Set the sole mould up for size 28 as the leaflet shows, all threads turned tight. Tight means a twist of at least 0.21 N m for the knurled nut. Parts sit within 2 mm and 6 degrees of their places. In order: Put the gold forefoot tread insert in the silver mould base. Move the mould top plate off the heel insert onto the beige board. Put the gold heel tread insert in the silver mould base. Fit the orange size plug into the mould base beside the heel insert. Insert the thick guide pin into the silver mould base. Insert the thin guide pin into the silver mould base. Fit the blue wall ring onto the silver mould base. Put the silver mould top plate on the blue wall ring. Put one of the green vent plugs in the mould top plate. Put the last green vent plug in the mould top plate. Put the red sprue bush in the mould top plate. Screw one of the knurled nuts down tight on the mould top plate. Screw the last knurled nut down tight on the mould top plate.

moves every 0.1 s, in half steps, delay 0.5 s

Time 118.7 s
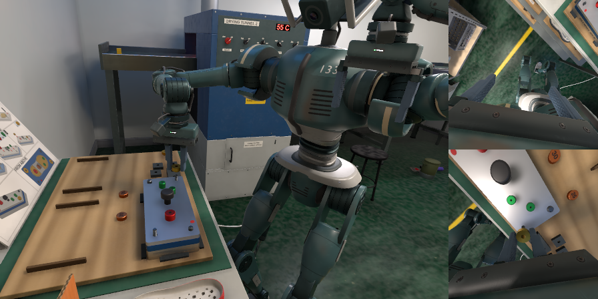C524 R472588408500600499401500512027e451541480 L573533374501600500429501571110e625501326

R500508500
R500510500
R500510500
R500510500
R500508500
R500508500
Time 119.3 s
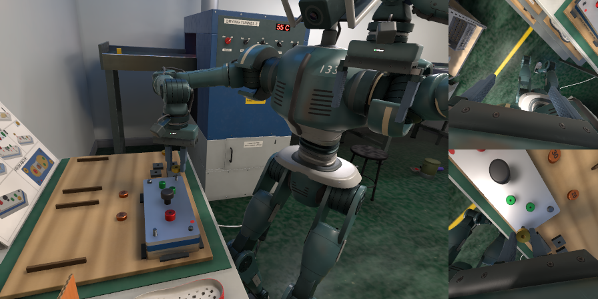C524 R472589408500600499401500512027e451542481 L573533374501600500429501571110e625501326

R500508500
hold
hold
hold
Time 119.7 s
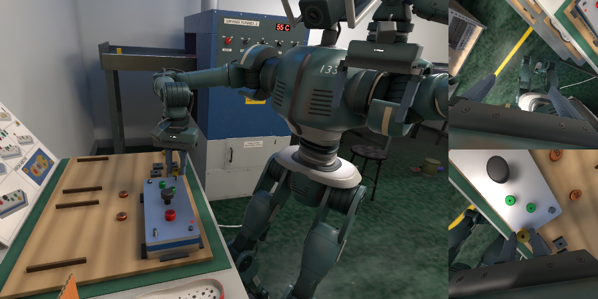C524 R472591408500600499401500512027e452543481 L573533374501600500429501571110e625501326

R500504500501500498500
R500508500
R500508500
R500506500500508500500
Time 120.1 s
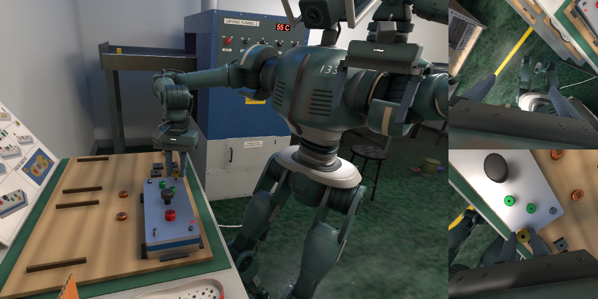C524 R472592408500600499401500512027e452543481 L573533374501600500429501571110e625501326

R500504500500548500500
R500504500502590501500
R500504500502612501500
R500504500500616503500
R500504500500618503500
